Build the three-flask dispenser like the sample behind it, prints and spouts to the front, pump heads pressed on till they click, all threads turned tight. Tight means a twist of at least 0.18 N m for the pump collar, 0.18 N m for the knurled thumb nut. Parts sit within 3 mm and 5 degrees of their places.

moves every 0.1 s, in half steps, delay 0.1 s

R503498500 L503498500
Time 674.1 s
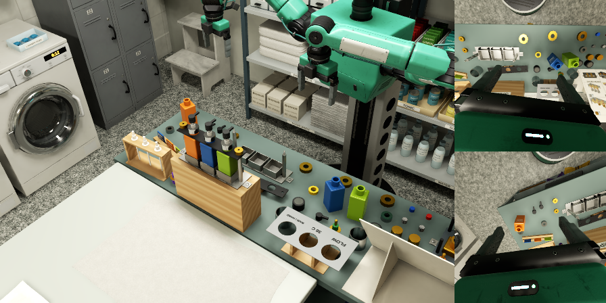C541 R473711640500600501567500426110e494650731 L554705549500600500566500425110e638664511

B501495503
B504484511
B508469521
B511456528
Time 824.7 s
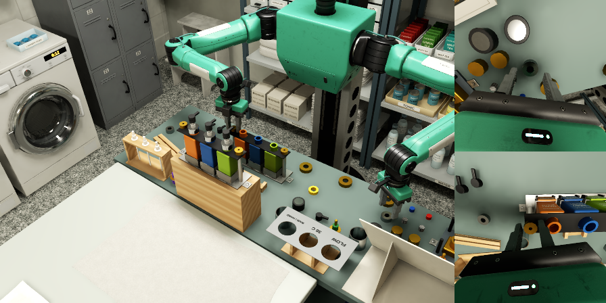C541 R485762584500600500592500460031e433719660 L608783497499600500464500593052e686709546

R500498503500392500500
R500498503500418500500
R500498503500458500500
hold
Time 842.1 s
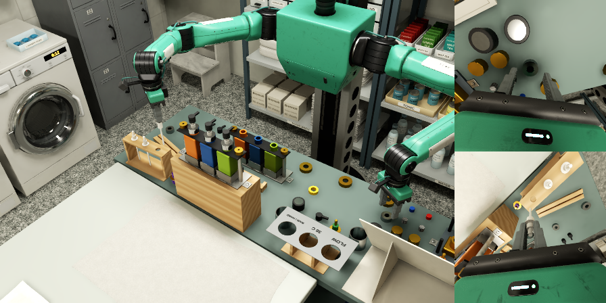C541 R426731562499600499463500593013e438701652 L608783497500600500464500593052e686710546

R630488495e511474488
R632490493e515476483
R632492493e520472476
R630492495e524474471
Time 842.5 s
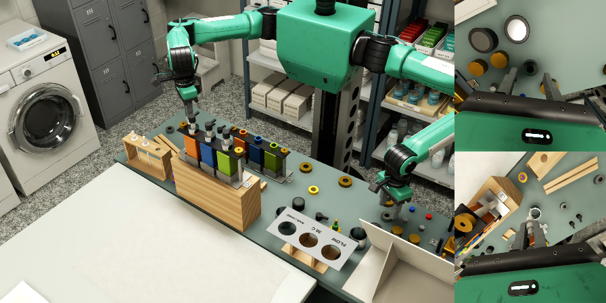C541 R457728560499600500463500593013e440694650 L608783497499600500464500593052e686709546

R630492495e528484463
R630490495
R630490495
R627492494
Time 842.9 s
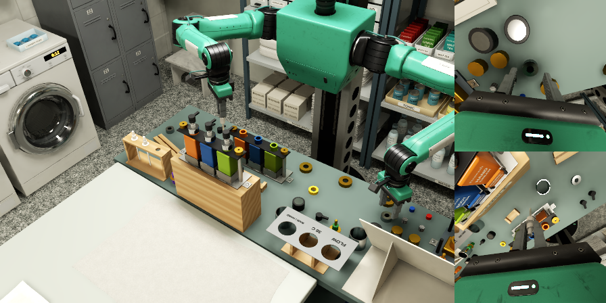C541 R481726558499600500463500593013e445691644 L608783497500600500464500593052e686709546

R627492494
R621494496
R611498496
R591508498
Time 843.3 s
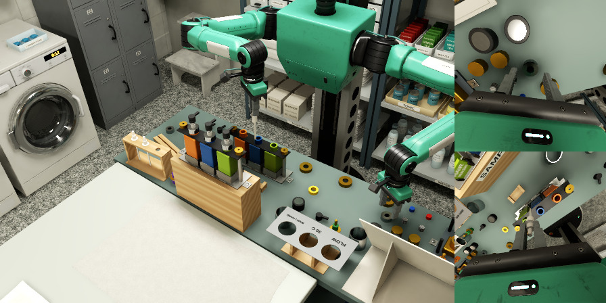C541 R510726556499600500463500593013e457688631 L608783497500600500464500593052e686709546

R568518499
R539524500500500497500
R517520503
R505510504
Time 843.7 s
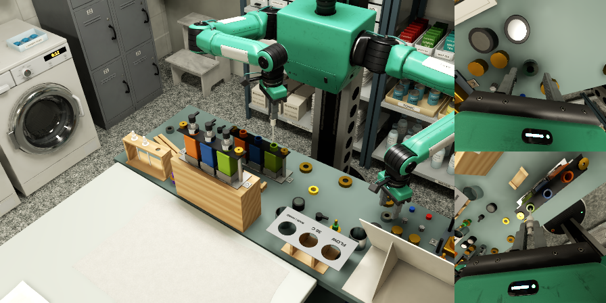C541 R520730555500600500463500593013e461689627 L608783497500600500464500593052e686709546

hold
R500498503
hold
R498500504
R498508504
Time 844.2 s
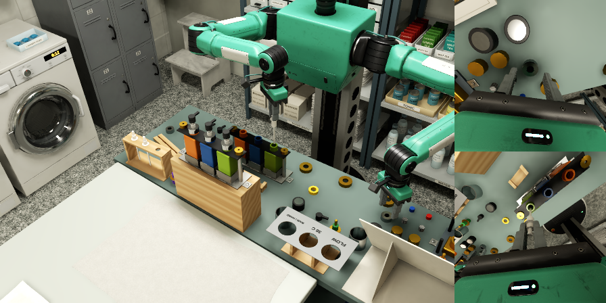C541 R521730555500600500463500593013e461690626 L608783497499600500464500593052e686709546

R498520504
R500536503
R500550503
R500552503
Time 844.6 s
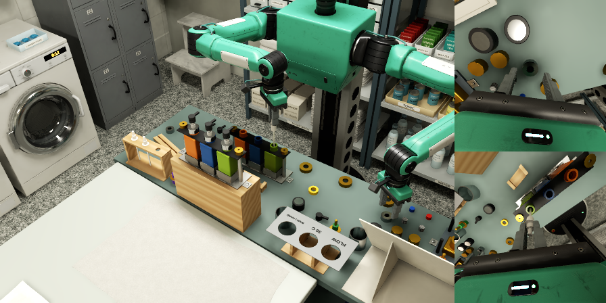C541 R520738556500600500463500593013e460694626 L608783497500600500464500593052e686709546

R500548503
R500540503
R501534504
R501526504
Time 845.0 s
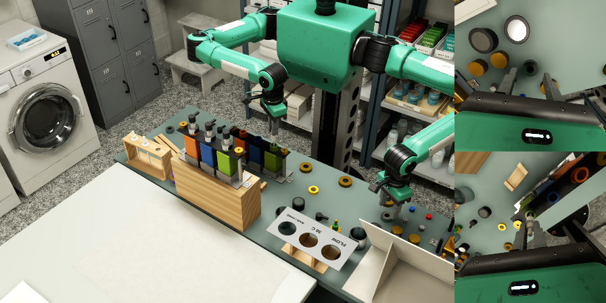C541 R520747556500600500463500593013e459698626 L608783497500600500464500593052e686709546

R500520503
R500514503
R500508503
hold
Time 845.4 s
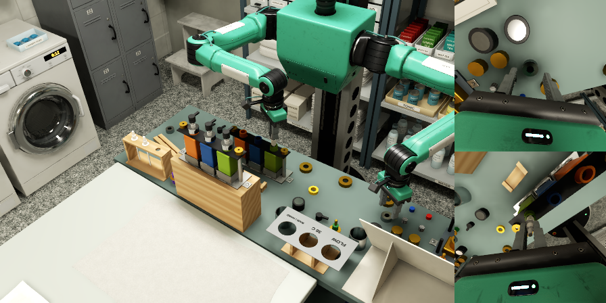C541 R520751556500600500463500593013e459701626 L608783497500600500464500593052e686709546

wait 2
R500500503
R501504504
R501508504
R500510503
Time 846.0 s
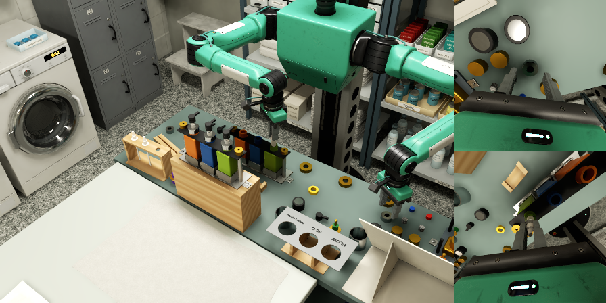C541 R520752556500600500463500593013e459701626 L608783497500600500464500593052e686709546

R500510503
R500508503
R500508503
R500510503
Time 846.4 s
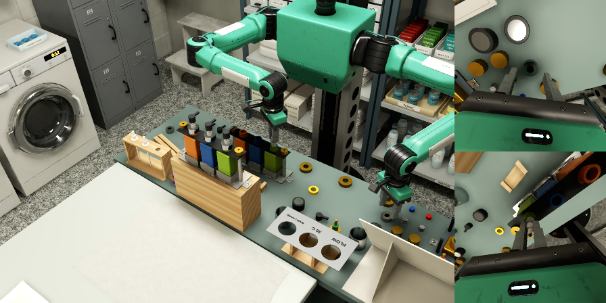C541 R520754556500600500463500593013e459702626 L608783497500600500464500593052e686709546

R500510503
R500510503
R500510503
R501508504
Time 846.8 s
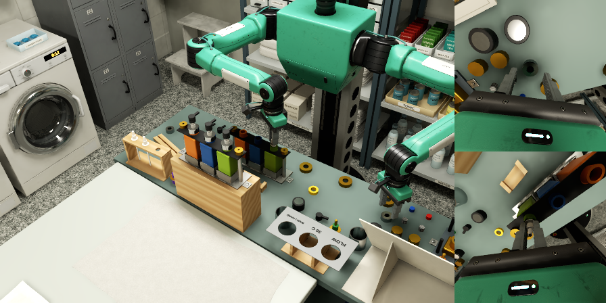C541 R520757556500600500463500593013e459703626 L608783497500600500464500593052e686709546

R501506504
R500504503
R500502503
hold
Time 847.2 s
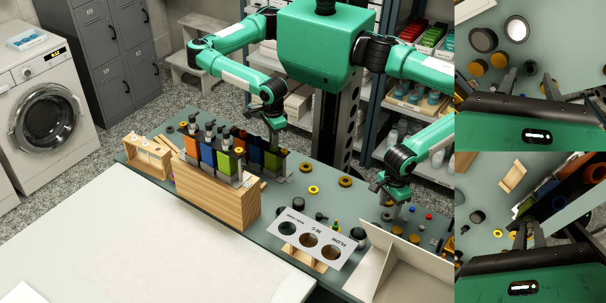C541 R520758556500600500463500593013e459704626 L608783497500600500464500593052e686709546

hold
R500502503500500500513
hold
hold
hold
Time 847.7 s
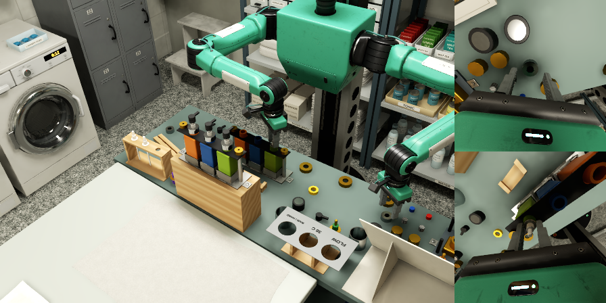C541 R520759556500600500463500593026e459705626 L608783497500600500464500593052e686709546

R500494503
R500484503
R498468504
R492442503
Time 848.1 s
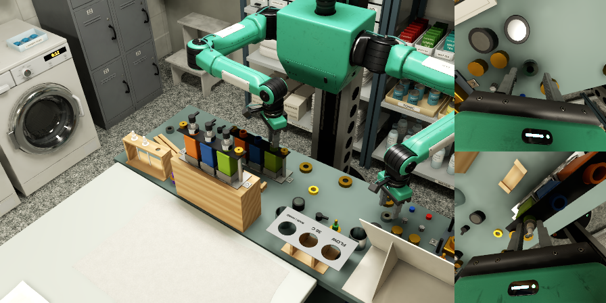C541 R520757556500600500463500593026e459703626 L608783497500600500464500593052e686709546

R477426506500500500508
R438438512
R398464518
R373486520
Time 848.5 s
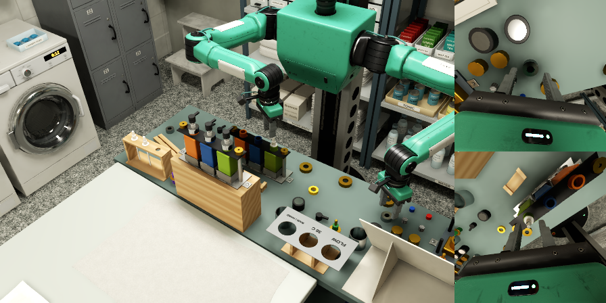C541 R515745556500600500463500593034e456698629 L608783497499600500464500593052e686709546

R370498523
R371504521
R374504519
R372504519498500501500
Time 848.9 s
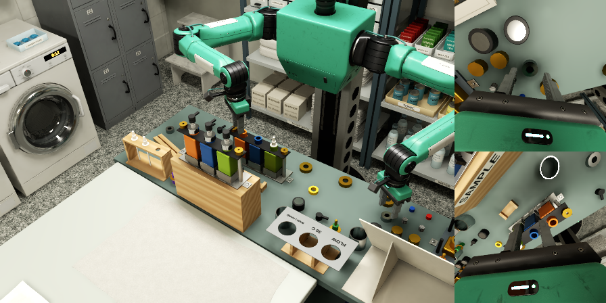C541 R487744560500600500463500593034e444699642 L608783497500600500464500593052e686709546

R373504520
R373504520
R373504520
R373504520
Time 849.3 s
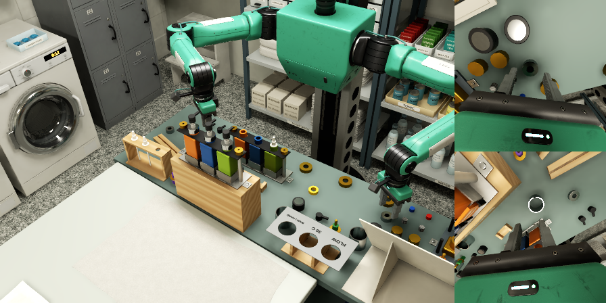C541 R460745564500600500463500593034e437701654 L608783497500600500464500593052e686709546

R373504520500500503500
R373504520
R373504520
R379504519
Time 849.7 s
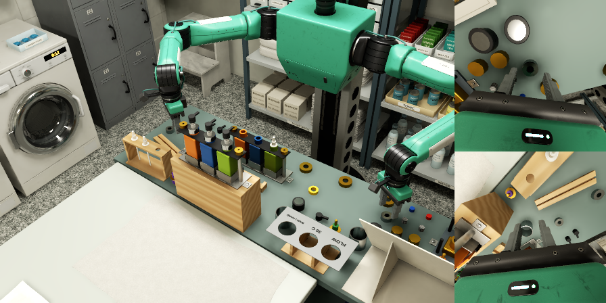C541 R433747568500600500463500593034e433703661 L608783497499600500464500593052e686709546

R386506518
R410514514
R435520511
R461522507
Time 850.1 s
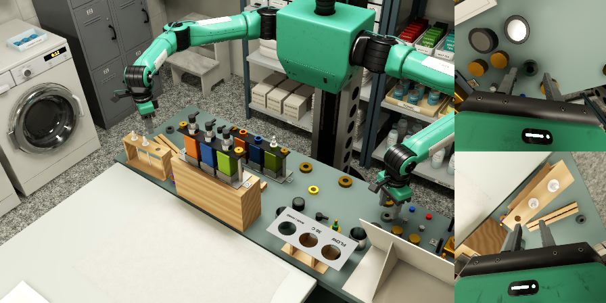C541 R409749571500600500463500593034e433704661 L608783497500600500464500593052e686709546

R483518504
R495510503
hold
hold
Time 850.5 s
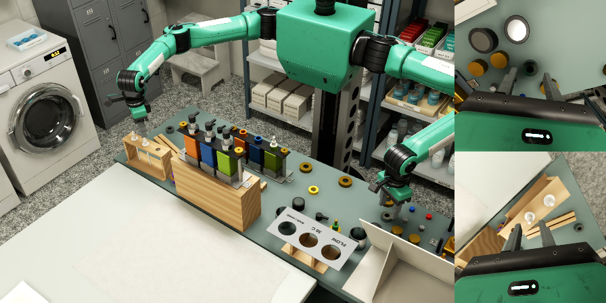C541 R404753572500600500463500593034e433706661 L608783497500600500464500593052e686709546

hold
R501510502
R501522502
R501532502
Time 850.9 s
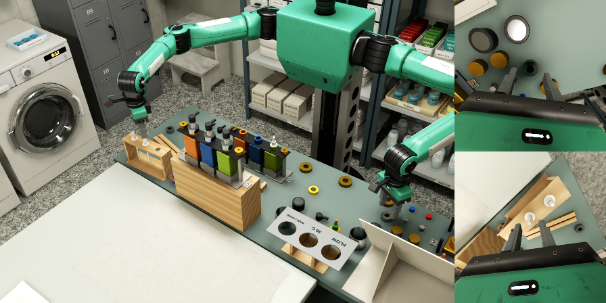C541 R404755572500600500463500593034e433707661 L608783497500600500464500593052e686709546

R500536503
R500532503
R500524503
R501516502
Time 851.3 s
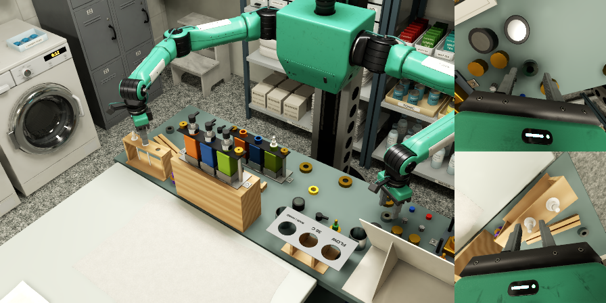C541 R404762571500600500463500593034e433710661 L608783497500600500464500593052e686709546

R502510503
R501504504
hold
R500498503
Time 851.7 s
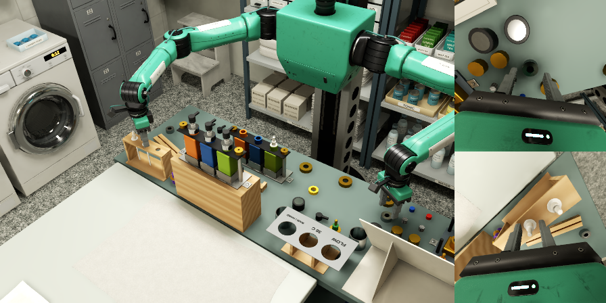C541 R404764571500600500463500593034e433711661 L608783497500600500464500593052e686709546

R501498502500500500476
hold
hold
R500498503500500500496
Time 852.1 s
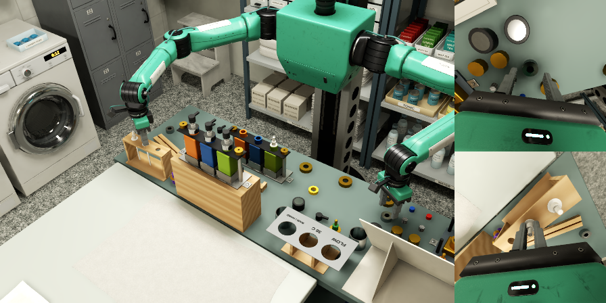C541 R404764571500600500463500593013e433711661 L608783497500600500464500593052e686709546

hold
R501498504500500500496
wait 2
R500498503
R500496503
R500486503
R500472503
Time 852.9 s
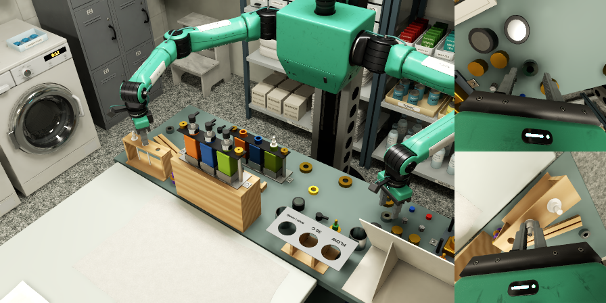C541 R404763571500600500463500593013e433711661 L608783497500600500464500593052e686709546

R501460504
R502448503
R501432502
R501412502
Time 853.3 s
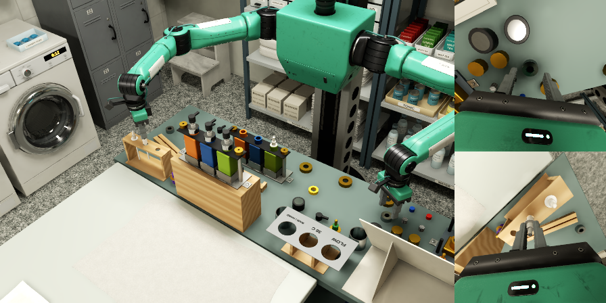C541 R404754571500600500463500593013e433707660 L608783497500600500464500593052e686709546

R509396503
R525390504
R566418500e507460500
R605454497e501478509
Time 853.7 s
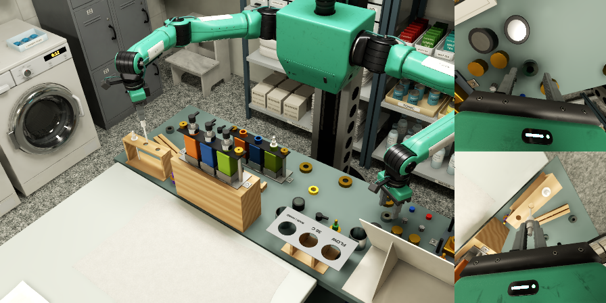C541 R408733571499600500463500593013e435698659 L608783497500600500464500593052e686709546

R624480496e500490510
R628488499e501494502
R630492497
R631492496
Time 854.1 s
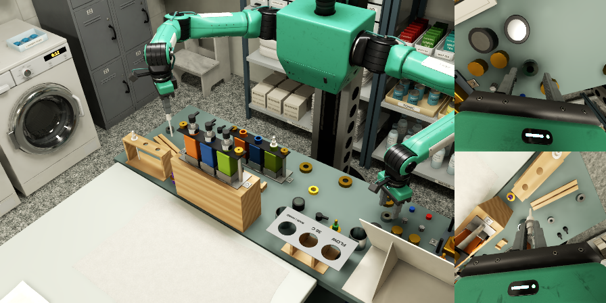C541 R437728570499600500463500593013e435693661 L608783497500600500464500593052e686709546

R631492496
R630492497
R630492497
R629490496
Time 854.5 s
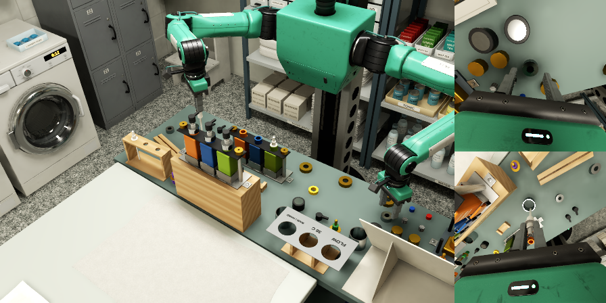C541 R465727568499600500463499593013e438691655 L608783497500600500464500593052e686709546

R629490496
R627490497
R621494499499500498500
R611500498
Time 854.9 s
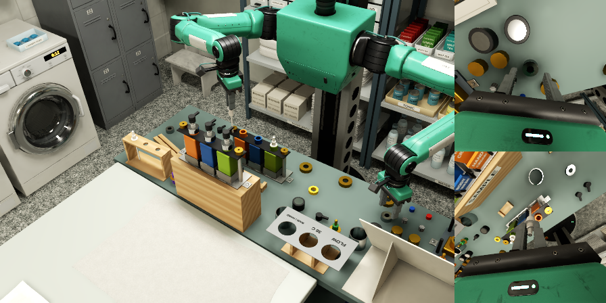C541 R492725567499600500463500593013e445688645 L608783497500600500464500593052e686709546

R589510499
R568520499500500497500
R540524501
R517520503
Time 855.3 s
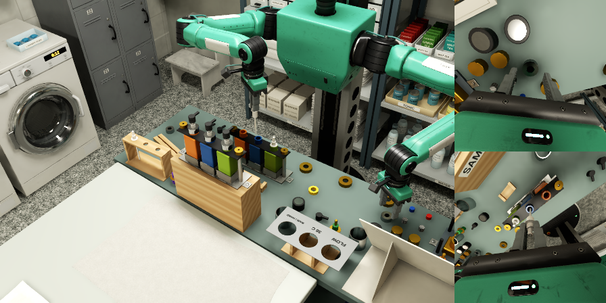C541 R506728566500600500463500593013e449688639 L608783497500600500464500593052e686709546

hold
hold
R500498503
hold
R500500503
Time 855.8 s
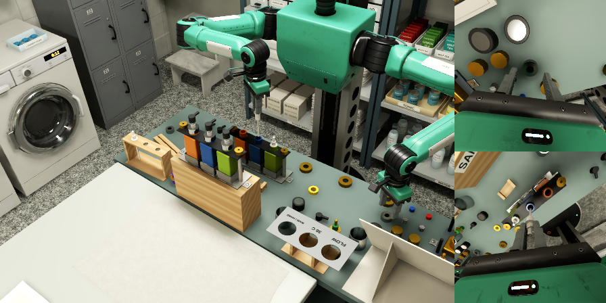C541 R507730566500600500463500593013e450690638 L608783497500600500464500593052e686709546

R500508503
R500520503
R498536504
R498550504
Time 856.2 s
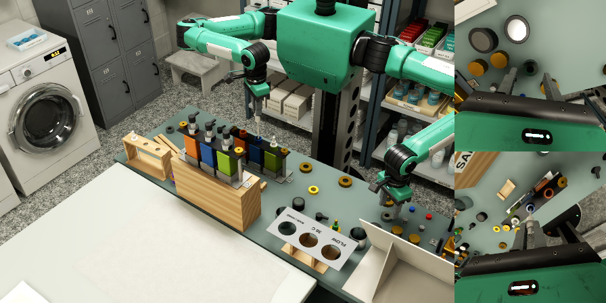C541 R507734566500600500463500593013e449691638 L608783497500600500464500593052e686709546

R500552503
R500548503
R501540504
R500534503e499512498
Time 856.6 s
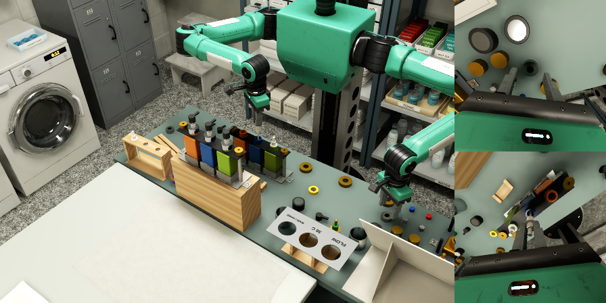C541 R507745566500600500463500593013e448697638 L608783497500600500464500593052e686709546

R500528503
R500520503
R500514503
R500506503
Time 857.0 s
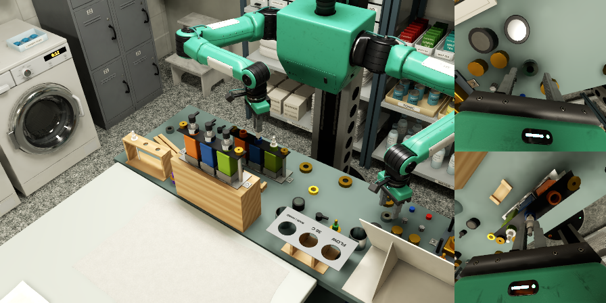C541 R507751566500600500463500593013e448699638 L608783497500600500464500593052e686709546

R500502503
hold
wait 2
R500500503
R499504506
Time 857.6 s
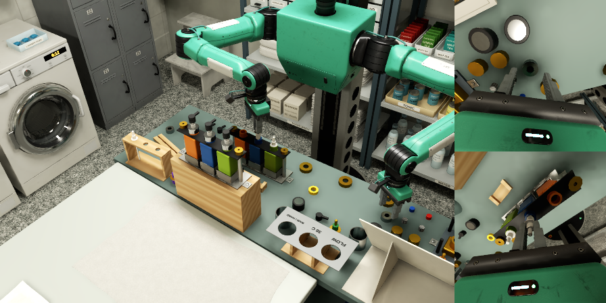C541 R507751566500600500463500593013e448700638 L608783497500600500464500593052e686709546

R499508506
R500508503
R500508503
R500510503
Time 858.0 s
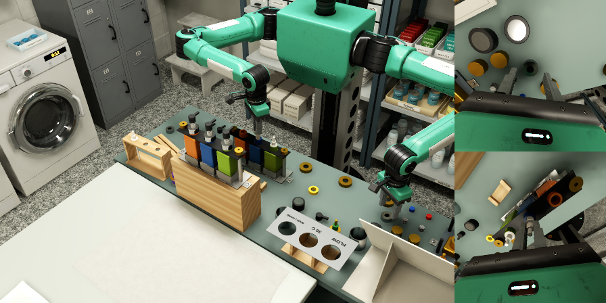C541 R507753566500600500463500593013e447700638 L608783497500600500464500593052e686709546

R500510503
R500510503
R501508504
R501508504
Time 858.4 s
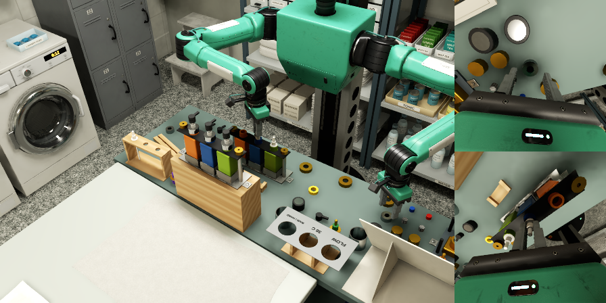C541 R507756566500600500463500593013e447702638 L608783497500600500464500593052e686709546

R500508503
R500510503
R500508503
R500506503
